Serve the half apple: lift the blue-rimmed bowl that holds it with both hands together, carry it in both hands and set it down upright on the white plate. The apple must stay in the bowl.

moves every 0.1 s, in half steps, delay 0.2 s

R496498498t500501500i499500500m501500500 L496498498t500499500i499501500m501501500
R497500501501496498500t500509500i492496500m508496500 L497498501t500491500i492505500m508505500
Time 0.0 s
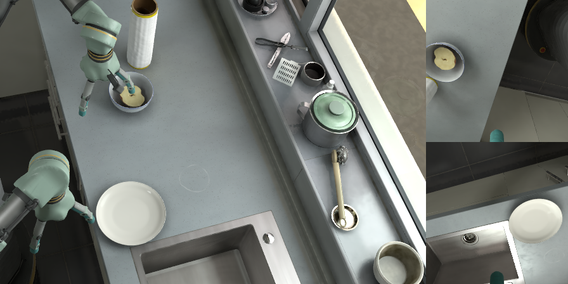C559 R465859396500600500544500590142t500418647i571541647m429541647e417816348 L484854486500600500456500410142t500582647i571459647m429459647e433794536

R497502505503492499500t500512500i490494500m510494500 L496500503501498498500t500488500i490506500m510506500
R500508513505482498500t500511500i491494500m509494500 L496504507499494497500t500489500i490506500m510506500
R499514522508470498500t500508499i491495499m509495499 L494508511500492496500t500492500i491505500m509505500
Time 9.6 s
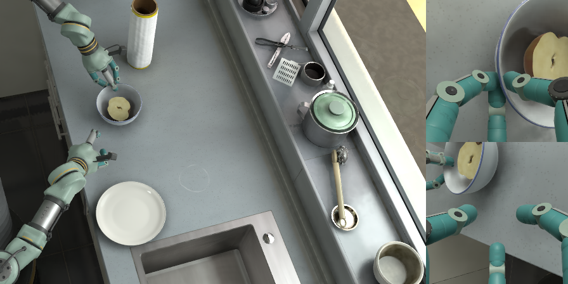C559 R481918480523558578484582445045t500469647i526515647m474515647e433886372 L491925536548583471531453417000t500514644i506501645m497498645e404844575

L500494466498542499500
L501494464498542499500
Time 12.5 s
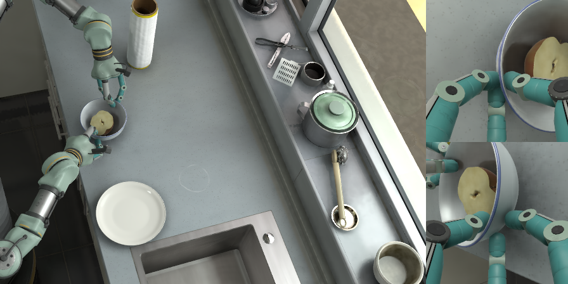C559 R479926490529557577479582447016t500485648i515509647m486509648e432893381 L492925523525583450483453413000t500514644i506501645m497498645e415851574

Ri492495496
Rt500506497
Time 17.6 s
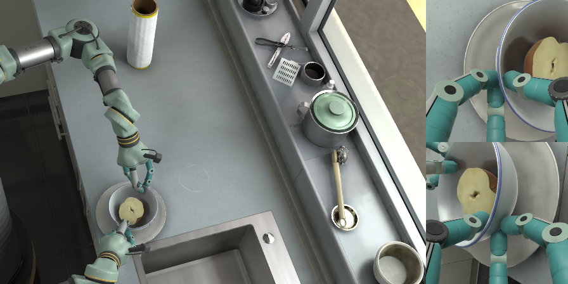C559 R507925418523557579484582445012t500483647i509509644m491508644e426886351 L517923452529583452490453412004t500516644i509500647m496496646e465875542

R494494494t500492500i510504502m489505502 L495492502t500507502i510491500m484493500
R494490490 L493488505t500504502i509491501m483492501
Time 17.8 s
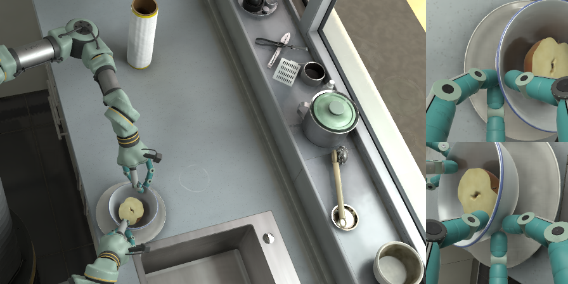C559 R507925418522557579484582445017t500481647i512509644m488509644e426887351 L517923452529583452490453412008t500519644i510499646m494495645e465875542

R491478479i505502501 L491474513t500499501i505494500m490495501
R487466468t500497500i505502501m495502501 L484460521t500502501i505495501m494497501
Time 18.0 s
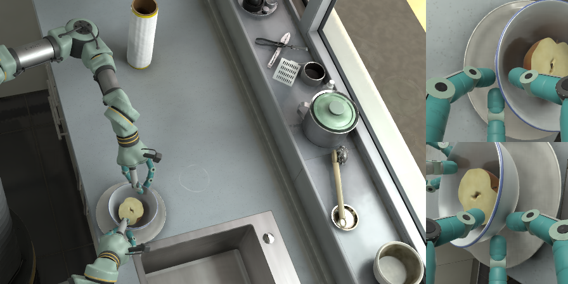C559 R507925418523557579484582445030t500475647i518512645m481512646e425886350 L516923452529583452490453412023t500524645i516493646m485491645e465874542

R482448452t500496500i506502501m495502501 L477440531i504497500m498499500
R477436440m496502500 L472426540
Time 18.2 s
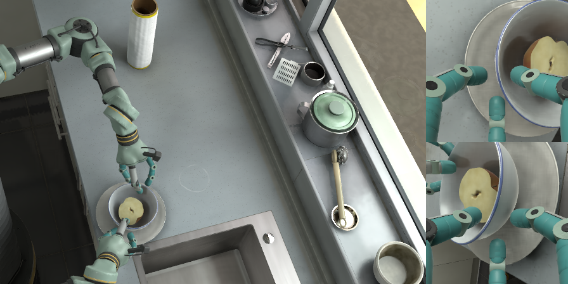C559 R506923416523557579484582445035t500474647i521513646m479513646e425885348 L516921454529583452490453412031t500523646i519490646m478488646e464873544

R478430436 L470418543
R477434440i501501500 L471422541
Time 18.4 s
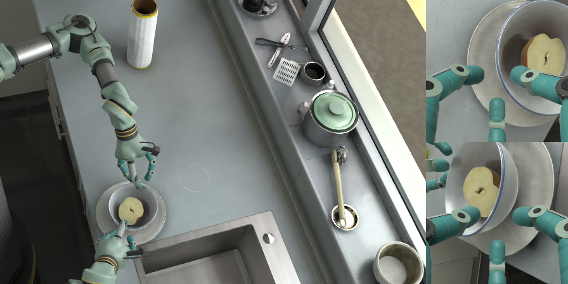C559 R505919412523557579484582445041t500471647i524514647m476514647e423883344 L514916456529583452490453412035t500525647i522488647m477487646e461870547

R482446454 L476440532
R487462468 L483458523
